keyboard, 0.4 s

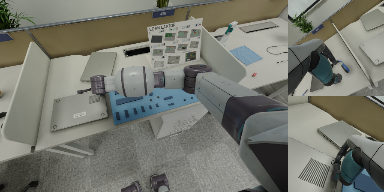R -286 657 453, -13 99 2, -25 -5 97, 0, tips 24 44 133, 27 72 135, 9 55 82. L -675 370 92, -1 100 0, 29 0 -96, 20, tips 21 -30 153, 22 -86 154, 9 -54 93. Base. Head -17 58. Camera 1435, 0 85 53, 100 0 0

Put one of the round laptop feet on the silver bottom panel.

R> a5 f3 w3 i1 j1 L> x1
